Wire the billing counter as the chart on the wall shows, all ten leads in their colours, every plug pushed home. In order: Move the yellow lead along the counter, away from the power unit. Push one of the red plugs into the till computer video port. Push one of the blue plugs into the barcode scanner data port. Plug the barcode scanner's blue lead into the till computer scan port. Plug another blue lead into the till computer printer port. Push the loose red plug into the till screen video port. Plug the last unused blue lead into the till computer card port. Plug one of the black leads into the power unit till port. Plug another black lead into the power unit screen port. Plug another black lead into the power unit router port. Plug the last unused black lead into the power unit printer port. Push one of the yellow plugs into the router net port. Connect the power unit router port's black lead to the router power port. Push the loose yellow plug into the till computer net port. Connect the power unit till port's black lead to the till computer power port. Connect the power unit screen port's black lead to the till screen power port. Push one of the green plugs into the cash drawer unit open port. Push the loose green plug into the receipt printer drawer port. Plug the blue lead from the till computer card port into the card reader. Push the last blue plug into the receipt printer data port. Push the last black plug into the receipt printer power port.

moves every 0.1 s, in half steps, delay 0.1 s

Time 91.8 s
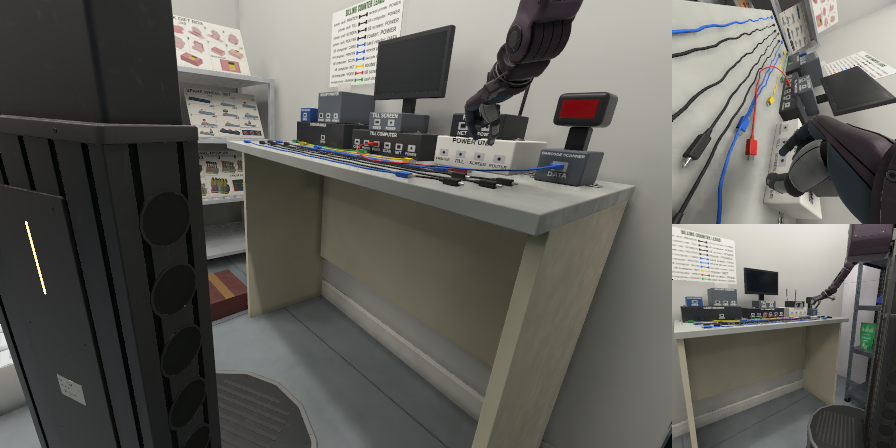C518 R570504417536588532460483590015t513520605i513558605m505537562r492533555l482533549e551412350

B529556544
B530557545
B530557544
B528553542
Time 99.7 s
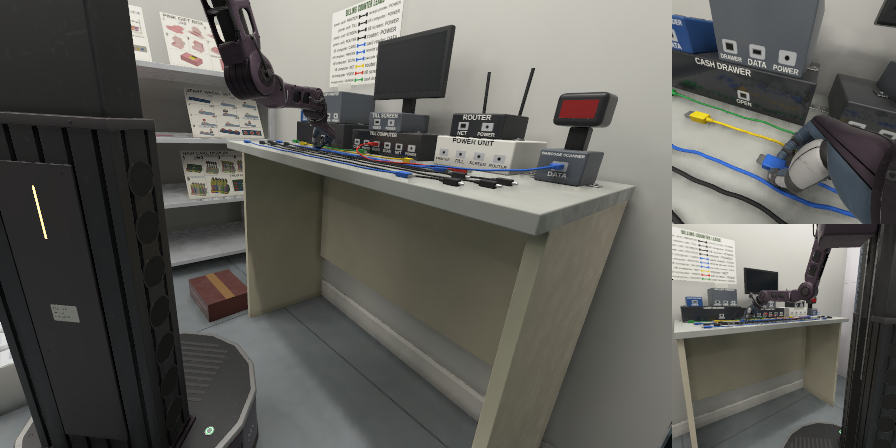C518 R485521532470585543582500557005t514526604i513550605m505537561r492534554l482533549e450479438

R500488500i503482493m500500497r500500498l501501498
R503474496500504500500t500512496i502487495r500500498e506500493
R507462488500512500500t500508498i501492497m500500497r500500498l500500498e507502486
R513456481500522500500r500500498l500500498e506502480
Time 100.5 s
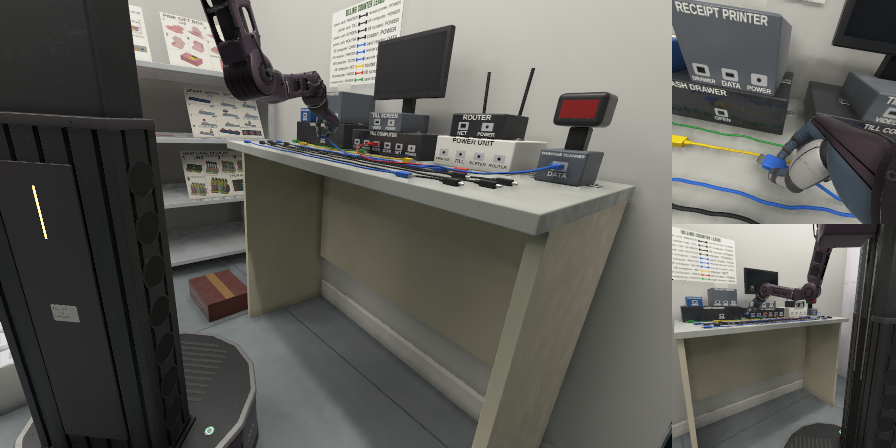C518 R490509526481585549593500536006t513526604i513551605m505537554r492534549l482534544e451480433

R532484459500542500500t501513496i502487495m500501499r500501499l500501499e495504485
R533494453500542500500t502515496i503485495e503502483
R533498453500542500500t502516495i503483494e502500486
R535500453500542500500t501515495i502486495r500501499e507498486
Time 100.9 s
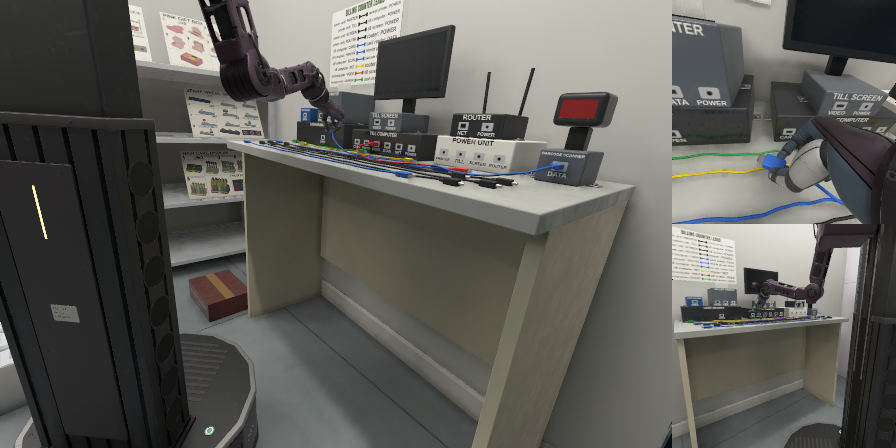C518 R497507519493585553599500512006t513526604i513551605m506538553r492535548l482535543e451481430

R535498453499542498500t501516494i502484493e501500493
R536498454499542498500t501511497i501489496e494502501
R534500455500542500500t501513496i502487495
R536500454500542500500t501515495i502486495
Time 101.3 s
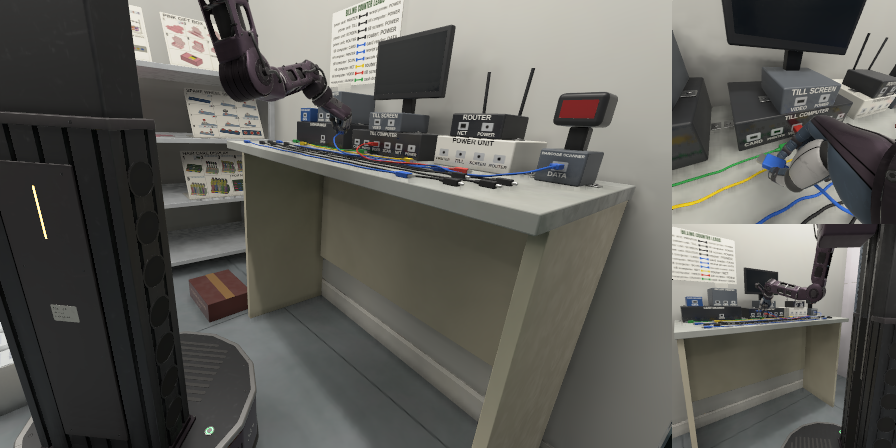C518 R505506510509585553599500483006t513526604i513550605m506538553r492536547l482535543e451481428

R536500454500544500500t501513496i502487496e477504522
R536500454498544501500t501511497i502489497e479502525
R536500454497542499500t501513496i502487496
R537502456497542499500t501515495i502485494
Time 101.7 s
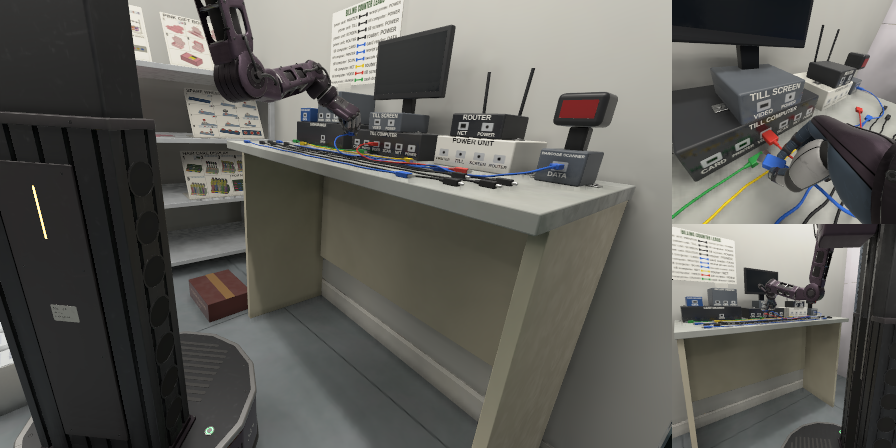C518 R513506500524585547588501453006t514526604i513551606m506538553r492536547l482535543e447481433

R540508457499542498500t501513496i502487495e490496536
R540512463500542500500t501511497i502489496e485492549
R540516468500540500500t501510497i502491497e487488557
R541518479500536500500t501511497i502489497e503486554
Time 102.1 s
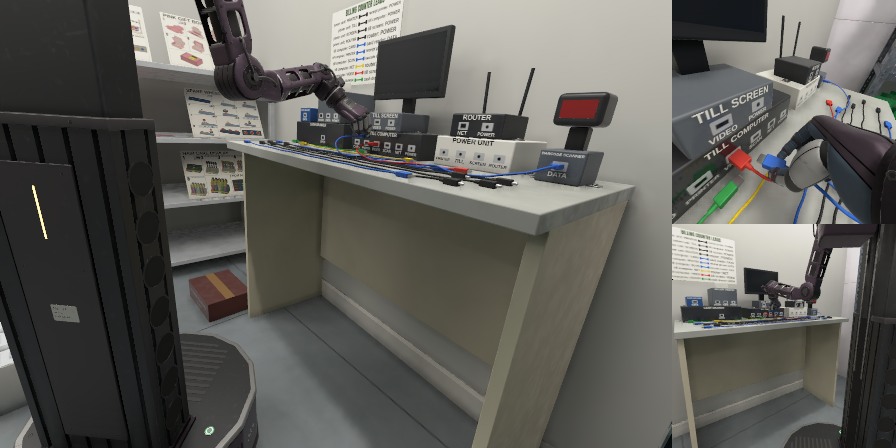C518 R521508492535585539574500433006t514526604i513551605m506538553r492536547l482535543e445481438

R539520493499524498500t501513496i502487496e519484542
R533518504499514498500t501515495i502485494
R524514509t500509498i501490497
R512508507500502500500t501511497i502489496
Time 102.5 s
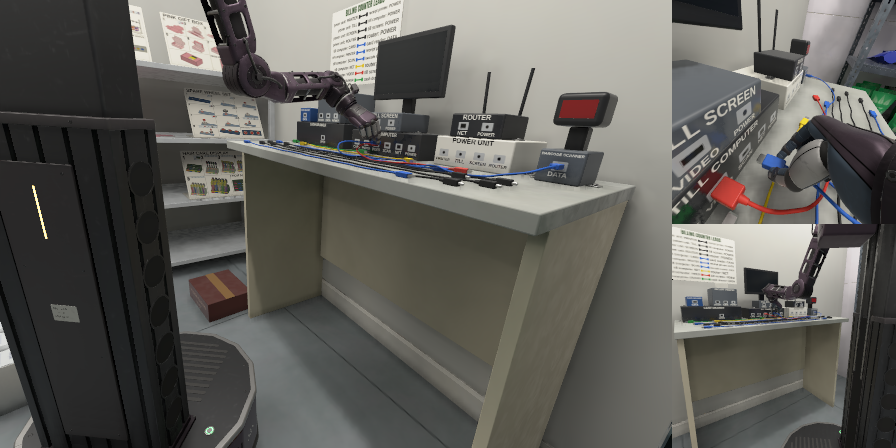C518 R529512490542585532561500420006t514526604i513551606m506538553r492536547l482535543e447478447

R504502505t500510497i501491497
Rt500509497i501492497
hold
hold
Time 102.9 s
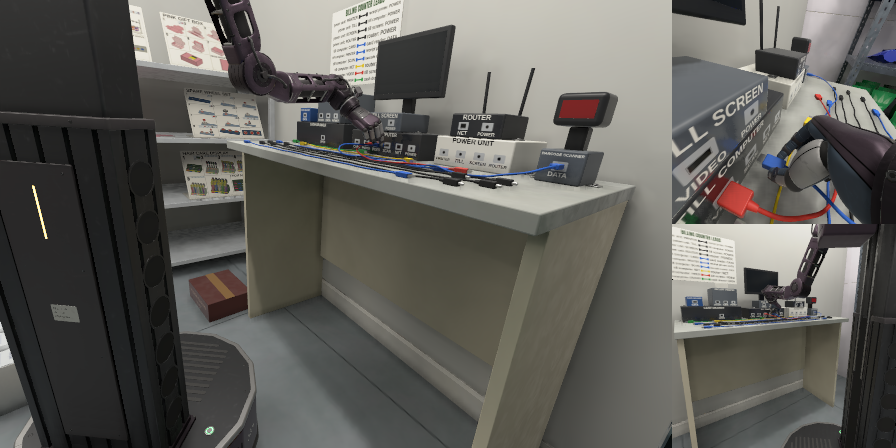C518 R531513491542585532560500420006t514526605i513551606m506538553r492536547l482535543e449477448

hold
hold
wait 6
R504500500498498501500
R510500502496494502500
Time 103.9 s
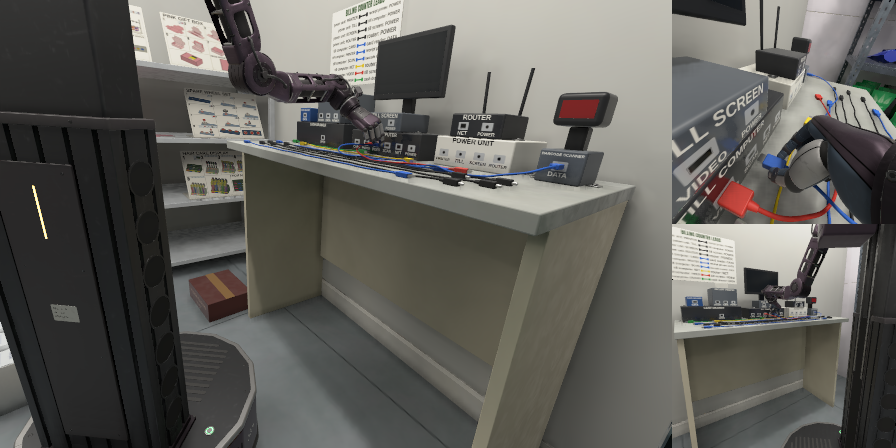C518 R531513491542585532560500420006t514526604i513551605m506538553r492536547l482535543e449477448

R511500504
R508498507
R508498507500502500500
R508498507500504500500
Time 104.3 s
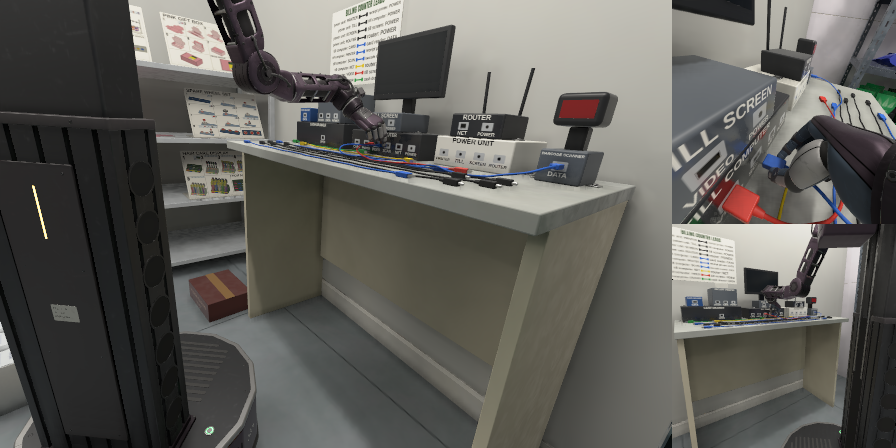C518 R533513492541586531562499422006t514526604i513551605m506538553r492536547l482535543e451476449

R505498506499508498500
R503498507499508498500
R503500507500506500500t503510498i502489497
R503500505500504500500t503512497i502487496
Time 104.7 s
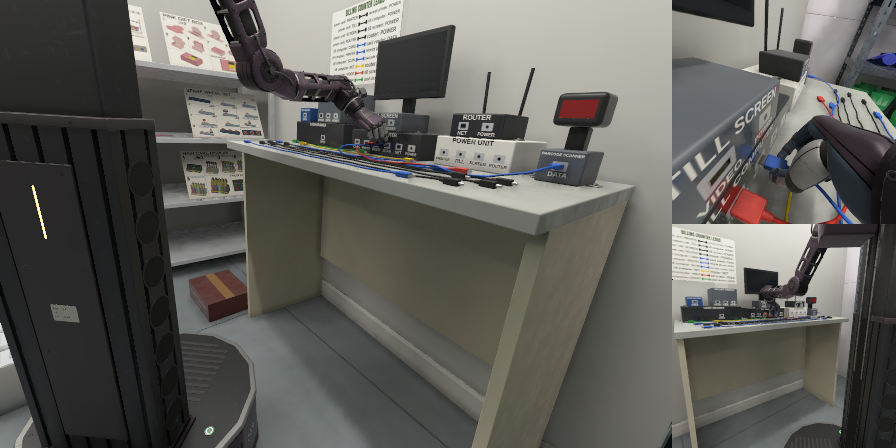C518 R534513493542586529558499419006t512526604i513551605m506538553r492536547l482535543e453474452

Rt503514496i502486495
Rt504516495i503484494
Rt504517494i503482493
Rt504518494
hold
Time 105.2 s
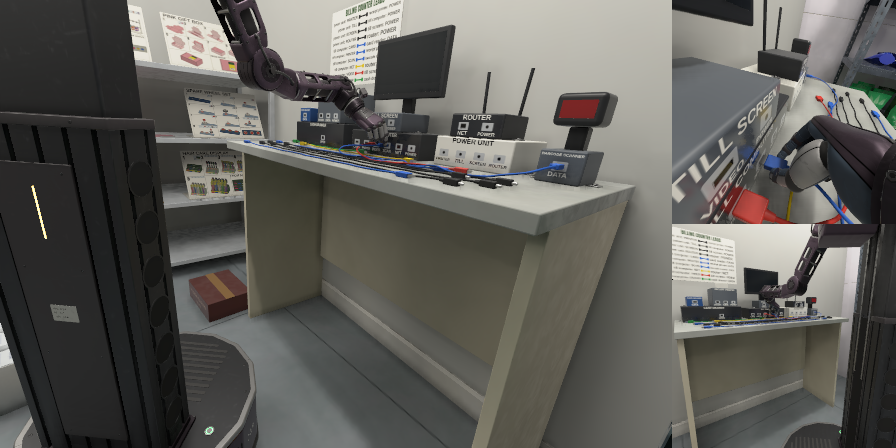C518 R534513493543586528557499418005t512527604i513551605m506538553r492536547l482535543e453474453

hold
R504500505502504499500t505522491i504478490
R506500508502508499500t506523491i505477490
R510500511500510500500
R511500515500510500500i505477489
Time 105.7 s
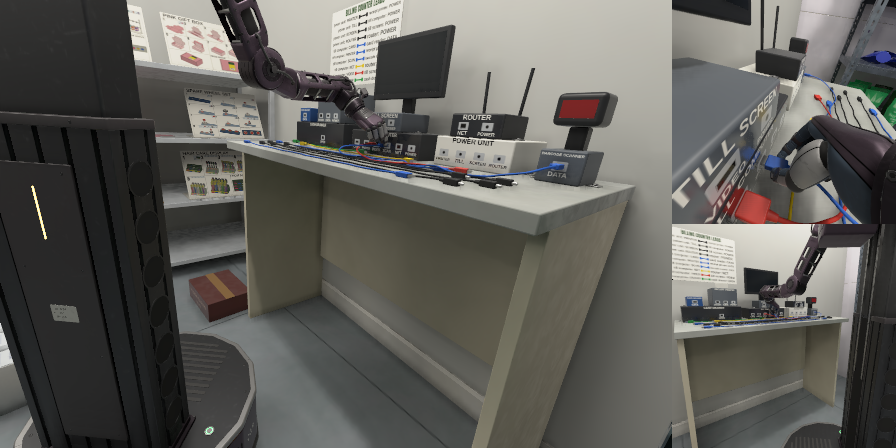C518 R535513494544586527554499416005t511527604i513551605m506538553r492536547l482535543e454473454

R513500514500508500500e509482529
R513500514e505484529
R513500514501502497500
Rt510522491
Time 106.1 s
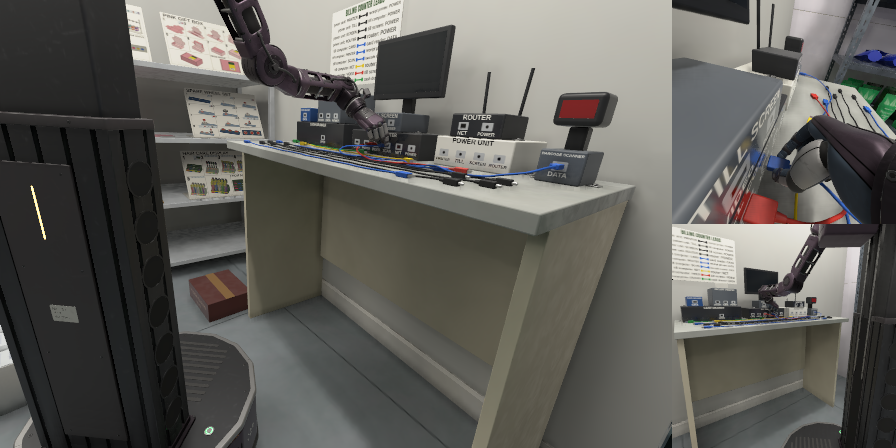C518 R536513494544586525550499414004t509528604i513551605m506538553r492536547l482535543e455470458

hold
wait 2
Rt508517494i503482493
Rt503506498i501494498
Rt500499500i500501500
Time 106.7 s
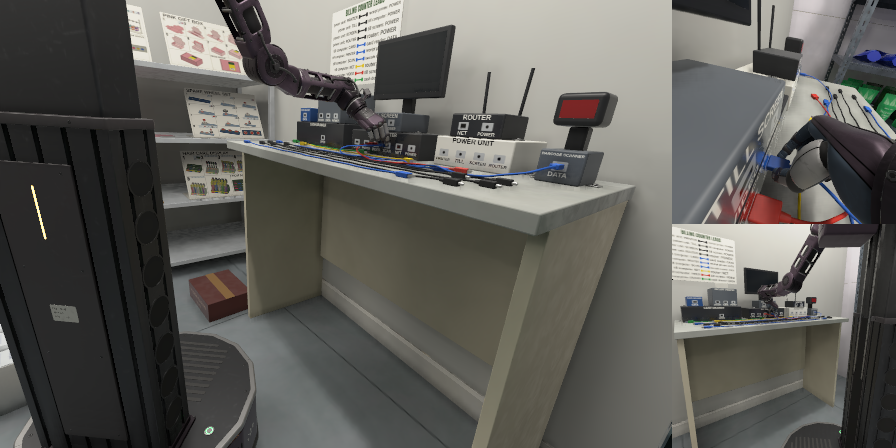C518 R536513495545586525550499413005t509528604i513552605m506538553r492536547l482535543e455470459

Rt500497500i500503500
R504502503500500500500t501495500i500504500
Rt503494501i500506500m500498503r500500503l500498502
Ri500504500m500499503r500499503l500499502
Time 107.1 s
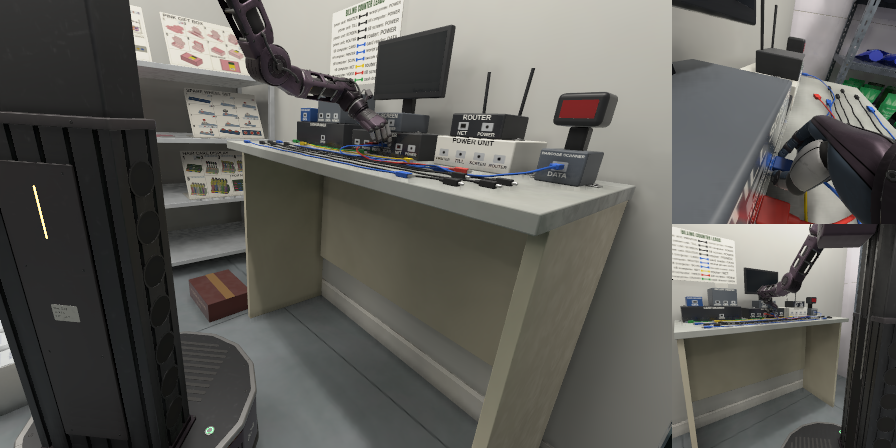C518 R538514496545586525550499413011t510523604i513556606m506538554r492536548l482535543e456469460

Rm500498506r500498506l500498505
R495498498t501499500m500499506
R485502487502502499500t501500500m500500505r499500503l500500502
R472504478r500500502l500500501
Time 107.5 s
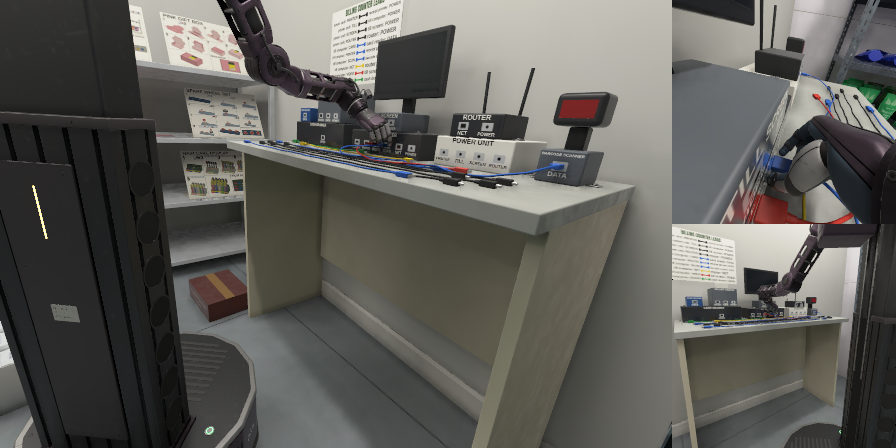C518 R537514496545586525550499413014t512520604i513559606m506536560r492534553l482533548e455469460

R468504473502502499500r500500502l500500501
R470502479502502499500m500500501
R482502486l501500501
Rl501500501
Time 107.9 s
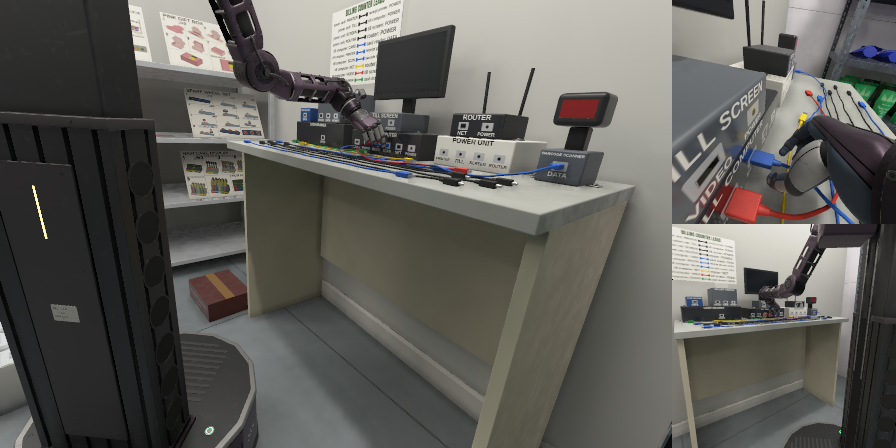C518 R532514491546585526549500413014t512521604i513559606m506536561r492534555l482533549e450473456

hold
Rl500500501
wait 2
R498496501t500510500i500489500
R500496500t501511497i501489497l500500499
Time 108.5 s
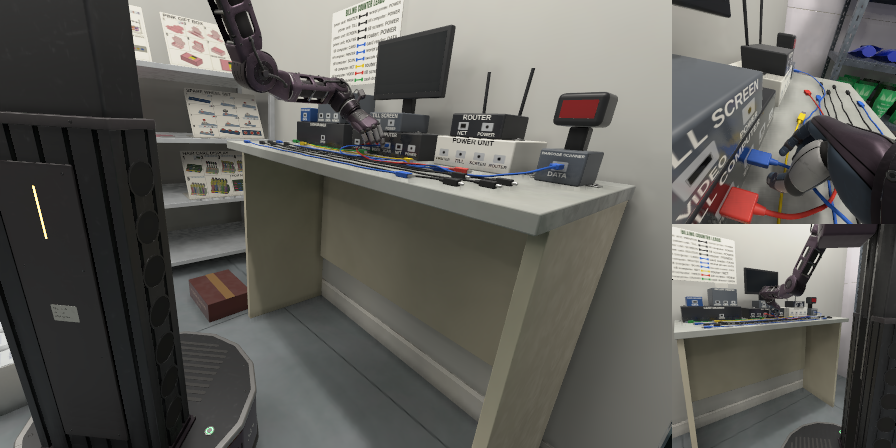C518 R531515491546585525548500412014t512521605i513559606m506536562r492534555l482533550e449474455

R503496501t500504500i500495500l501500500
R504498503t500503500i500497500
R503498505t501503499i501496499
R501498506t503522491i505477489m500500498r500500498l500500498
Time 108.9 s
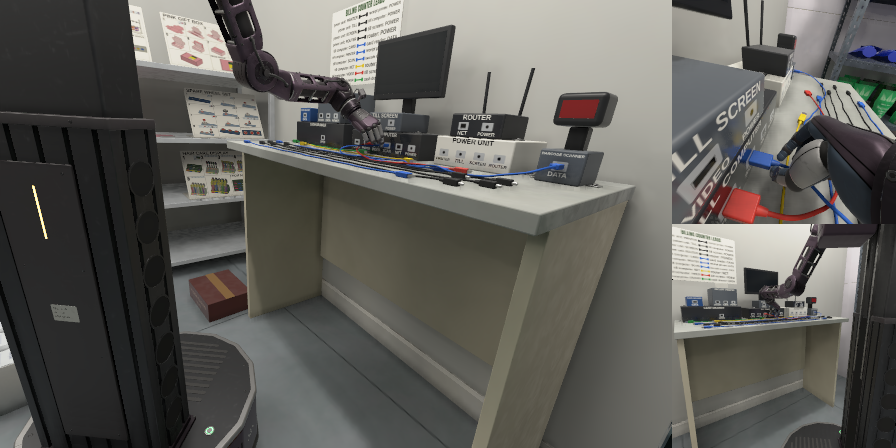C518 R532514491546585525548500412003t512528604i513551605m506536562r492534555l483533550e449473456

R503498505t506535479i508466477m500500497
R506496508t504528485i506473484r500500497
R507496510t505527485i506473483m500500497l500500498
R508496512t506530483i507470481m500500497r500500498
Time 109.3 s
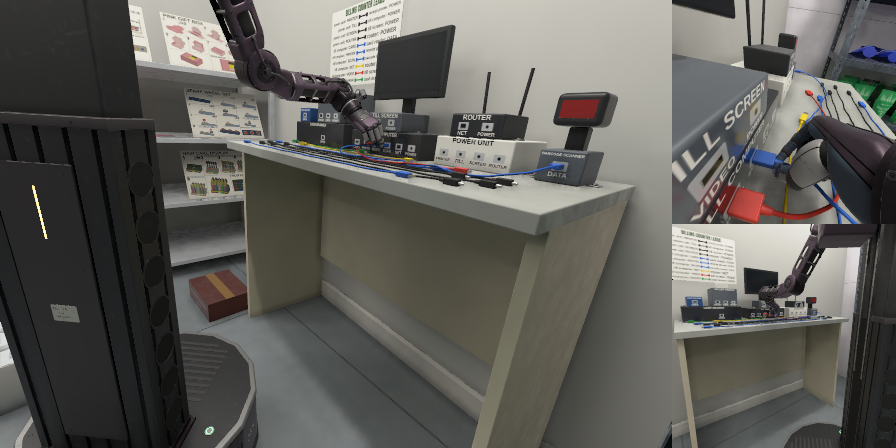C518 R532514492546585525548500412000t511534602i514546604m506536559r492534553l482533548e451472457

R511498515t507531482i507468479r500500498l501500498
R514498516t507528484i507470481m500500497r500500498l501501498
Rt507525486i506471483r500500498
R513498514t506521489i505474486m500500497r500500498l500500498
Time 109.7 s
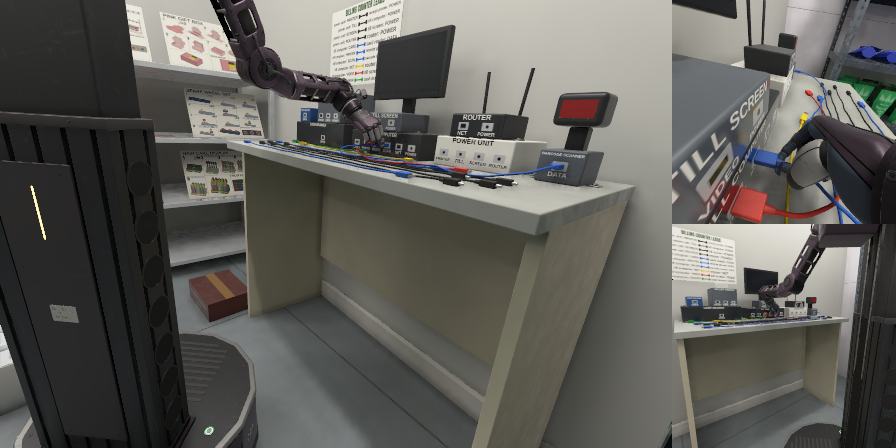C518 R533514493546586524548500412000t509535602i514547604m506536556r492534551l483533546e452472458

Rt506519492i505476489r500500498l500500498
Rt505516493i504478490m500501498
Rt505514494i504480491r499501499l500501499
Rt505512496i503482493
Rt505509497i503485494r500501499
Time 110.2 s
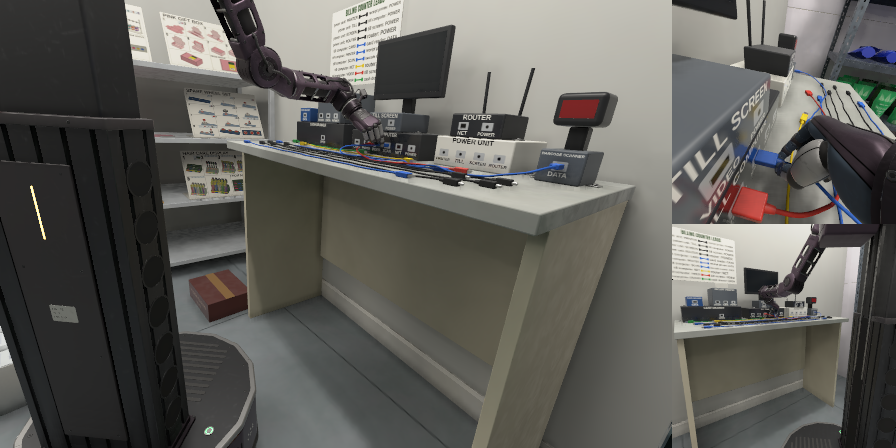C518 R533514493546586524548500412000t509535602i513548605m506537553r492534548l482534543e452472458

Rt504508498i502486495r500501499l500501499
Rt503507498i500487495
R511498510501496497500t503505498i501489496r500501500l500501500
R500494500501492497500t504498500i501497498m500499503r500499503l501499503
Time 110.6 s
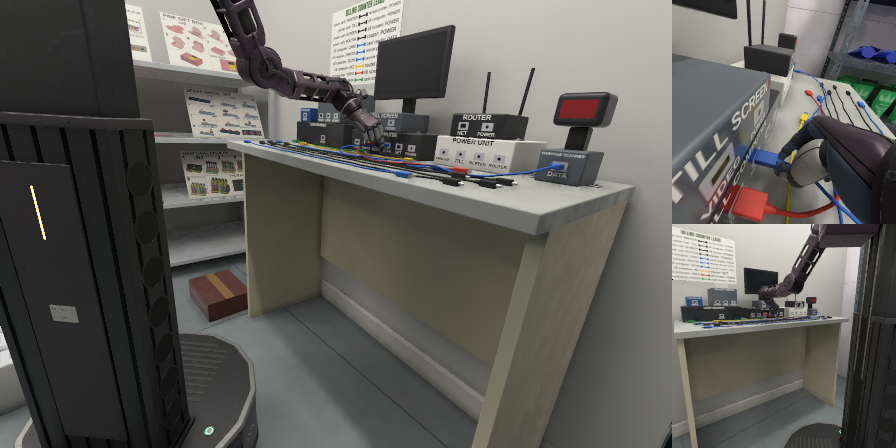C518 R533514493546586524548500412000t509534603i513549605m506538553r492535547l482535542e452471458

R490482489501486497500t503489502i500507500m500499506r500499507l501498505
R481464478499478498500t502487501i499510500l500498504e454528468
R476458463494472501500t502487501i499511500e450526464
R480466448486470502500t500493500i499506500m499500502l500500501
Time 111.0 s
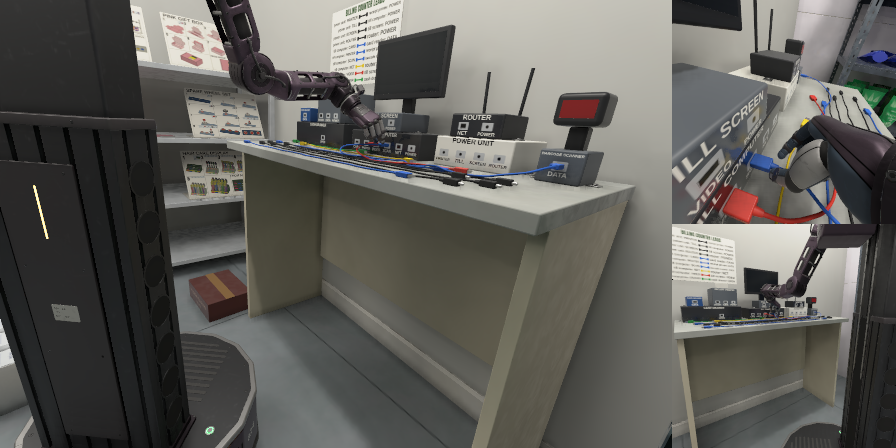C518 R531510491543585529557499418009t512524604i513555605m506536558r492534553l482533547e447475454

R491480438477470502500i500502500m499500502r500500502l500500501
R499492432471470505500l500500501
R501496431469470505500m500500502l500500501
R501496431471472505500t500501500i500499500m500500502l500500501
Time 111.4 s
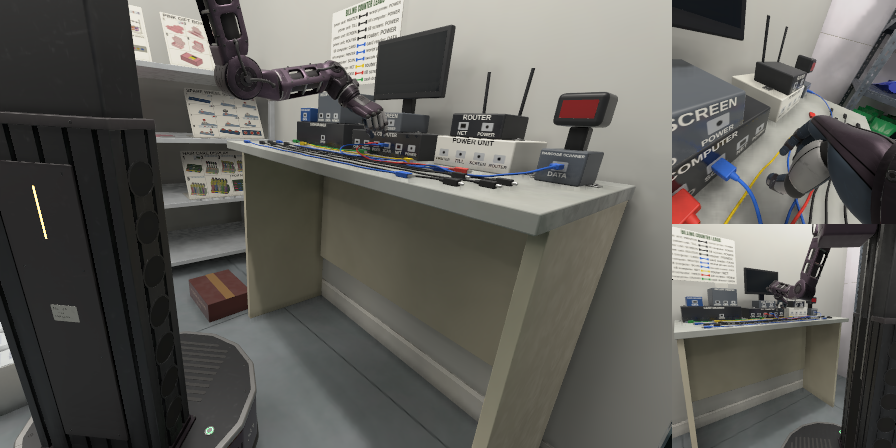C518 R529507476534591522574488434016t512519604i513559605m505536560r492534556l482533548e443480441

R499498432470472503500l500500501
R499498432470472503500l500500501
R500498434470470503500
R499498432469470505500e514502421
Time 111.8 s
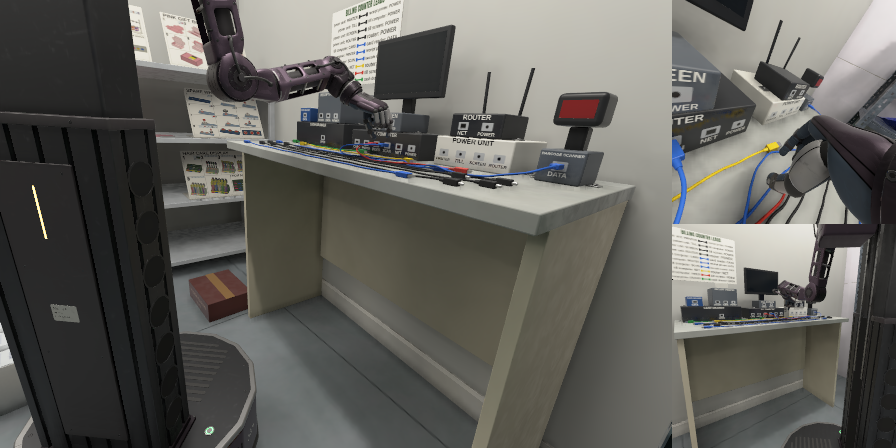C518 R529507464530595511584479451015t512520604i513559605m505536562r492534556l482533549e443482431

R499498432469470505500e515498418
R500500434471472505500e514494421
R500500434471472505500
R499498432469472505500
